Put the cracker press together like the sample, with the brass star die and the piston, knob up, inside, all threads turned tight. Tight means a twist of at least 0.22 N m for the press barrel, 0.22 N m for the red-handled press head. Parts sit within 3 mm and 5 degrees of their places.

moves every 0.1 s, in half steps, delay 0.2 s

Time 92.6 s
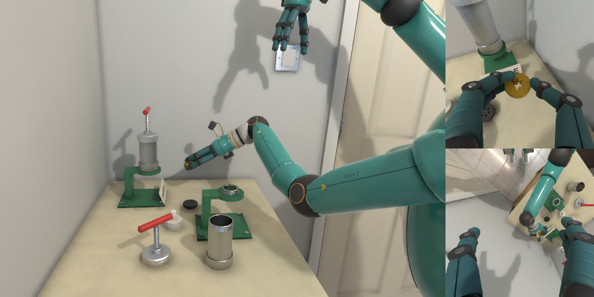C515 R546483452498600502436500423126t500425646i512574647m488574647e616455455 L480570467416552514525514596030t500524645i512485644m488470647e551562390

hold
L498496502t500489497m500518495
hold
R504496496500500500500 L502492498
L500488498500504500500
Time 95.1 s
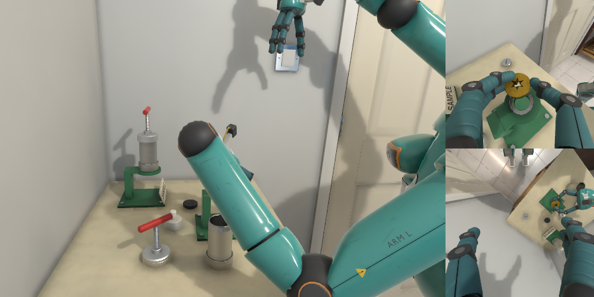C515 R545485454500600500436500423126t500425646i512574647m488574647e613457453 L512562420536554576584517448030t500524645i512485644m488470647e538574336

hold
L498504496e496500490
L494506490e495496480
L491512484e493494470
L489514481e497496472
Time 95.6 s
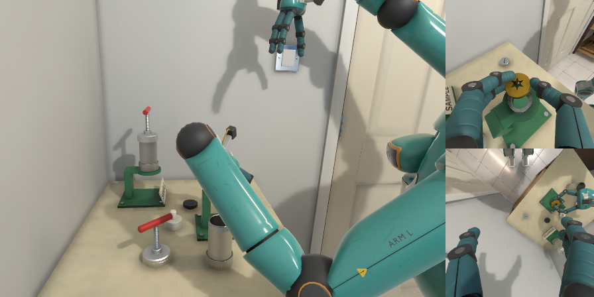C515 R545485454500600500436500423126t500425646i512574647m488574647e613457452 L512563419537555575583517447030t500524645i512485644m488470647e537573335

L493520486
L496516494
L498512500
L500510500
L500506502
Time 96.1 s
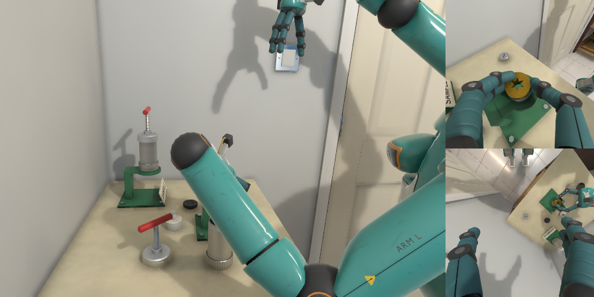C515 R545485453500600500436500423126t500425646i512574647m488574647e613457452 L510567416537554575583517447030t500524645i512485644m488471647e537573329

hold
hold
hold
L500500500500500500500
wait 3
L500500500
hold
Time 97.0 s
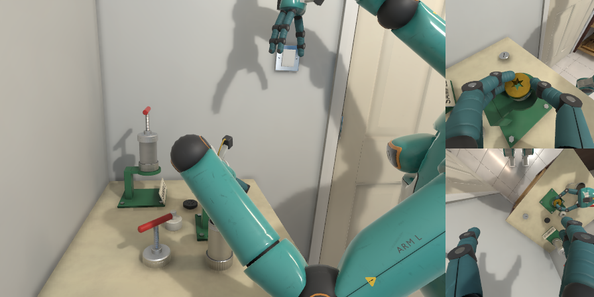C515 R545485454500600500436500423126t500425646i512574647m488574647e613457452 L510567416537554576583517447030t500524645i512485644m488471647e537573329

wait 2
Lt500490497
Lt500495499m500508498
Lt500501500m500500501
Lt500502500i500498500m500498500
Lt500503500i500497500m500498500
Lt500504500i500495500m500497499
Lt500506500i500489501m500495499
Li500488502m500497500
Li500490502m500501500
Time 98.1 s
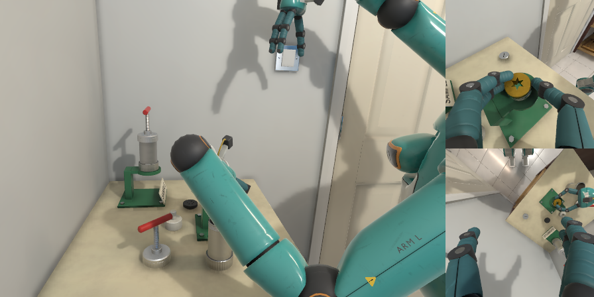C515 R545485454500600500436500423126t500425646i512574647m488574647e613457452 L510567416537554575583517447038t500529645i512481644m488467647e537573329

Lm500503500
Lt500501500i500496501m500502500
L500496498t500509500i500490501m500494500
L498490496
L486476491498500500500i500493500
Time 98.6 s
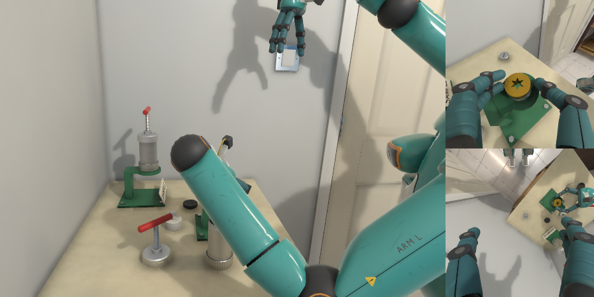C515 R545485454500600500436500423126t500425646i512574647m488574647e613457452 L510567416537554576583517447048t500533645i512469646m488467647e537573329

L471464487494500502500
L447458486488498505500e450442494
L425464487482496507500e438422493
L408480490478494509500e444418506
L404504492475494511500
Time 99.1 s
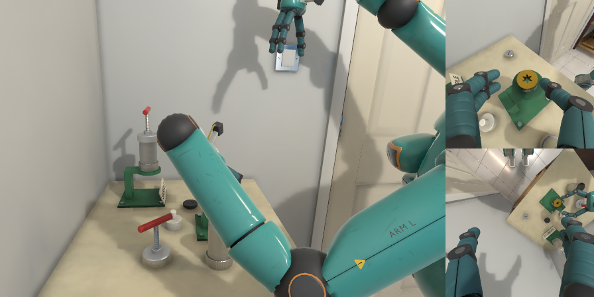C515 R545485454500600500436500423126t500425646i512574647m488574647e613457452 L501560412535560572583516447064t500541645i512460647m488461647e531566329

L414536494473494513500
L430566497471494513500
L446582500473494513500
L458584500475494513500
L470570499482494509500
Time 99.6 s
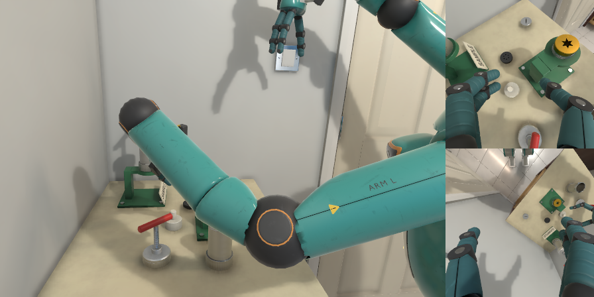C515 R545485454500600500436500423126t500425646i512574647m488574647e613457452 L479568410525578557585511448064t500541645i512460647m488461647e520549333

L480546499488496507500
L490524500
hold
L500502500
L500500500498500500500
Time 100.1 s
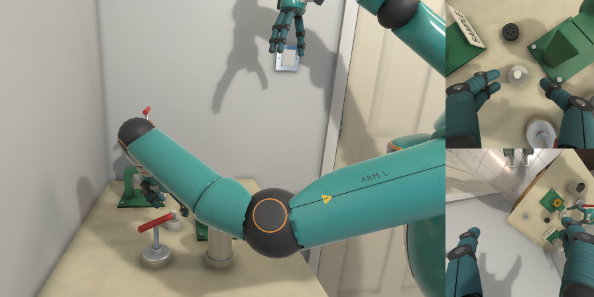C515 R545485454500600500436500423126t500425646i512574647m488574647e613457452 L472582410518586548585510449064t500541645i512460647m488461647e520548337

hold
hold
L502508504
L502520508t500499500i500501500m500501500
L503536514t500495500i500505500m500505500
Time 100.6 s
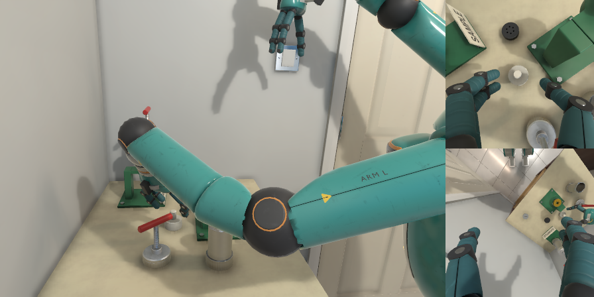C515 R545485454500600500436500423126t500425646i512574647m488574647e613457452 L472582410518587547585510449064t500541645i512460647m488461647e520548337

L507548518
L507546518500498498500t500495500i500505500m500505500
L505532512i500502500m500502500
L502514506t500493499i500506499m500506499
Lt500497500i500503500m500503500
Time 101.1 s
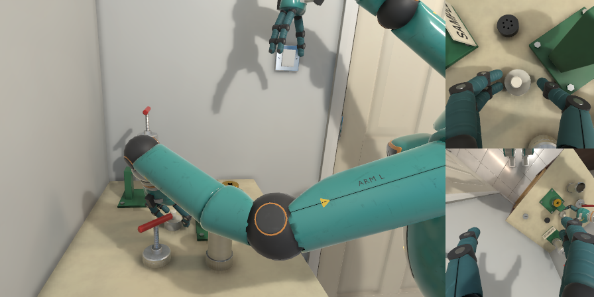C515 R545485454500600500436500423126t500425646i512574647m488574647e613457452 L474592414518586547586509450054t500536645i512465647m488465647e521552340

L500500500t500501500i500500501m500499500
Li500498500m500498500
Lt500499500i500501500m500501500
Lt500490500i500510499m500510500
Lt500488500i500512500m500512500
Lt500489500i500512500m500512500
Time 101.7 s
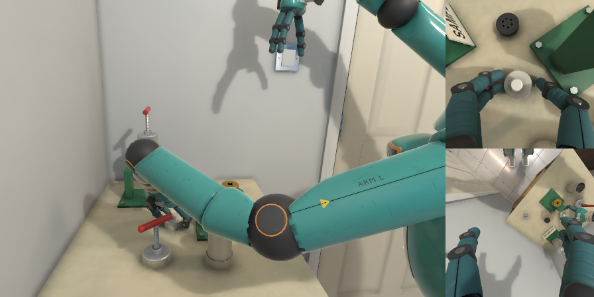C515 R545485454500600500436500423126t500425646i512574647m488574647e613457452 L474593414518586547586509450050t500534645i512467647m488467647e522552341

Lt500498499i500499500m500502499
Lt500493497i500502498m500505497
Lt500489495i500505497m500508496
L500492500t500489497
L502478500500496500500t500488497i500508498m500511498
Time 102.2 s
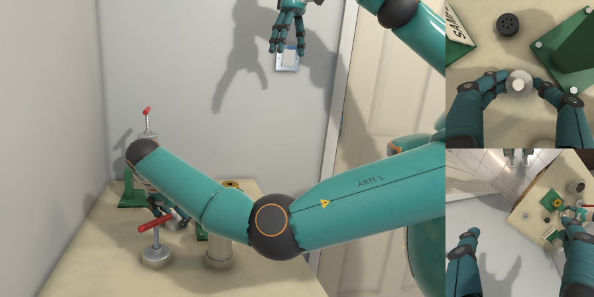C515 R545485454500600500436500423126t500425646i512574647m488574647e613457452 L474593414518586547586509450038t500528646i512474647m488472647e522552341

L504454500500488502500t500490498i500506499m500510499
L508428500500478500500t500492498i500505499m500509499
L512404503500470500500
L516390503500464500500
L528396507500462500500
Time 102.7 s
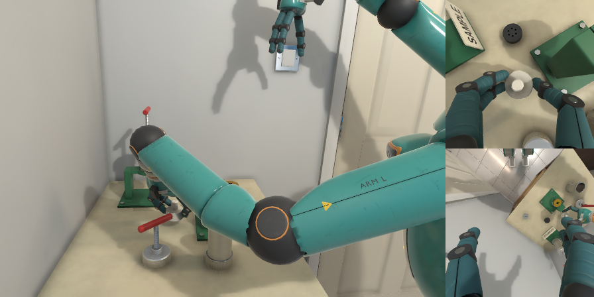C515 R545485454500600500436500423126t500425646i512574647m488574647e613457452 L475584414514586548590510457037t500527645i512474646m488472647e521552338

L546412510500460498500
L569442517500458498500
L591470524500458500500e510520492
L601492526500462498500t500490498i500506499m500510498e508518492
L597498524502466498500t500489497i500507498m500511497e502506494
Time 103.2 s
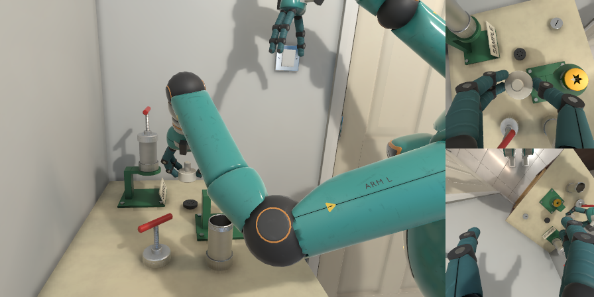C515 R545485454500600500436500423126t500425646i512574647m488574647e613457452 L485559417495587550599510492037t500527645i512474646m488472647e521551335

L577504519500474498500t500488497i500508498m500512497e500500500
L551502514500484498500e496492502
L526500509500492498500e496492500
L510502502t500492498i500504499m500508498e498496498
hold
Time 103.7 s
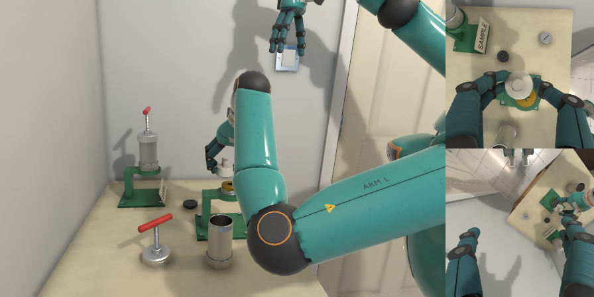C515 R545484454500600500436500423126t500425646i512574647m488574647e613457452 L506559422482586547598510519037t500527645i512475646m488472647e522552334

hold
hold
L502502492
L505504484
L505510474
L505514472
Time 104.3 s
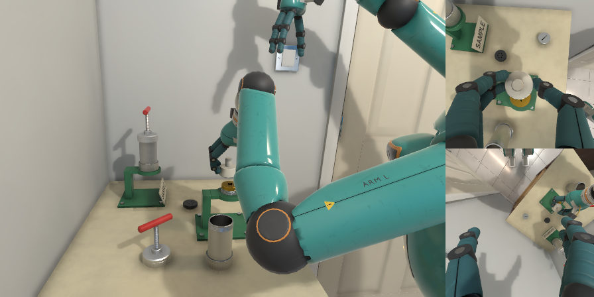C515 R545485454500600500436500423126t500425646i512574647m488574647e613457452 L508559422482587547598509520037t500527645i512475646m488472647e521552334

L505514480
L502510490t500494499i500503500m500506499
L500508498t500498500i500501500m500502500
L500504500t500501500i500499500m500499500
L500502500t500502500i500498500m500498500
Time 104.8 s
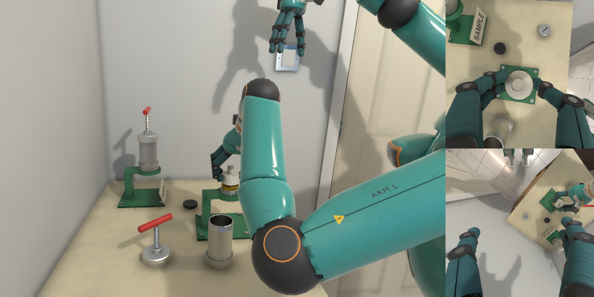C515 R545485453500600500436500423126t500425646i512574647m488574647e613457452 L509562417482587547598509520037t500528645i512474646m488472647e523555328

Lt500503500i500497500m500497500
Lt500504500i500496500m500496500
Lt500511500i500488500m500490500
hold
hold
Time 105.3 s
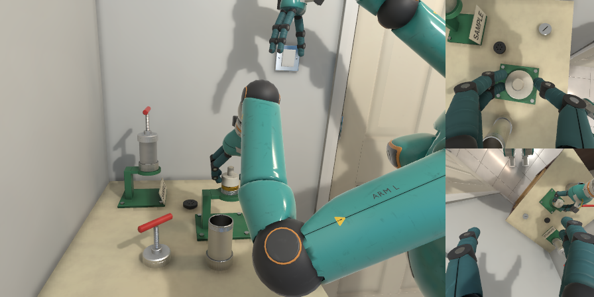C515 R545485454500600500436500423126t500425646i512574647m488574647e613457452 L509563417482587547598509520044t500531646i512471646m488469647e523555328

Li500496500
L500498500t500503500i500496500m500497500
L502492498t500503500i500496500m500497500
L502484492t500503500
L503476478496504500500e485470483
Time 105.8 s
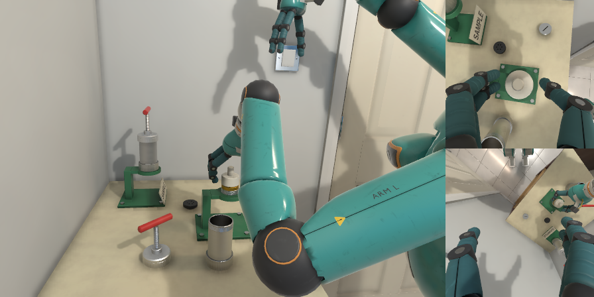C515 R545485454500600500436500423126t500425646i512574647m488574647e613457452 L509563417482587547598509520064t500541646i512460646m488460647e523555328

L500474464488510499500e475446467
L494488444478518497500e472426449
L487506427468524495500e479416437
L482526413460530492500e487418439
R500498500 L478534409456534492500e492430452
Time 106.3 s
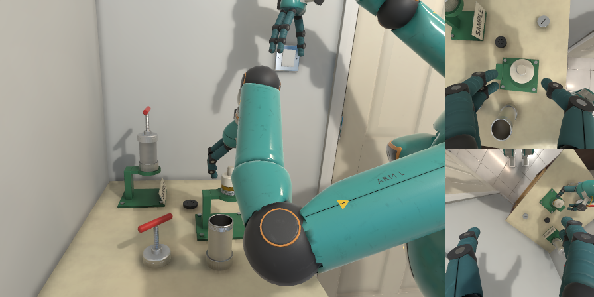C515 R545484454500600500436500423126t500425646i512574647m488574647e613457452 L509558409486590540599510512069t500544646i512457646m488458647e519544321

L480540415458532492500e496444464
L481534427464528494500e497448476
L486522447474520497500e499460484
L491514468484512497500e498476494
L497506486492506498500
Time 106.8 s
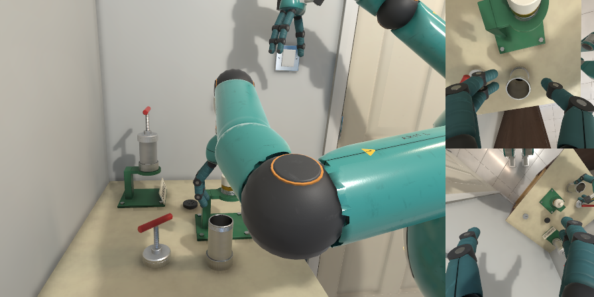C515 R545485454500600500436500423126t500425646i512574647m488574647e613457452 L504567385499600508598503482069t500544646i512457646m488458647e517527309

L498502496
hold
hold
L500510498500500502500
L500526496
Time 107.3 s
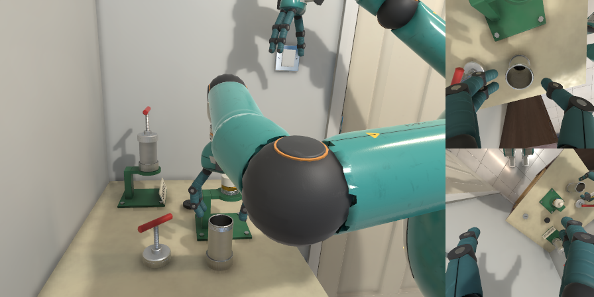C515 R545485454500600500436500423126t500425646i512574647m488574647e613457452 L503569381500600500597500476069t500544646i512457646m488458647e517523308

L500548496
L500564498t500496500i500504500m500504500
L500568500t500495500i500505500m500505500
L500562500i500505500
L500544500i500502500m500502500
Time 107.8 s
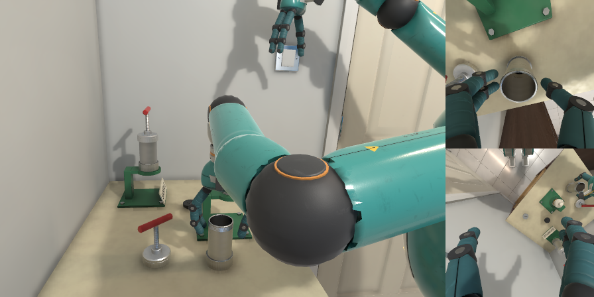C515 R545485454500600500436500423126t500425646i512574647m488574647e613457452 L503580380500600500597500476066t500542646i512459646m488459647e518527306

L500526500t500494499i500505500m500505499
Lt500498499i500502500m500502499
Lt500494499i500505499m500505499
L500500500t500501500i500499500m500499500
hold
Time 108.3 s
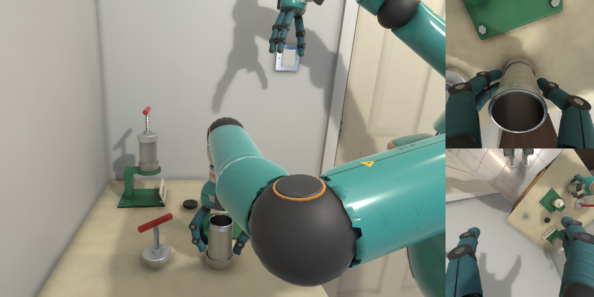C515 R545484454500600500436500423126t500425646i512574647m488574647e613457452 L503588380500600500597500476052t500535645i512465646m488466646e519532306

Lt500497501i500503501m500503501
hold
Lt500495500i500505500m500505500
Lt500495500i500505500m500505500
Lt500499500i500505500m500505500
Li500501500m500501500
Lt500492498i500505499m500505499
Lt500484495i500511497m500510497
L500498500t500478493i500516496m500515496
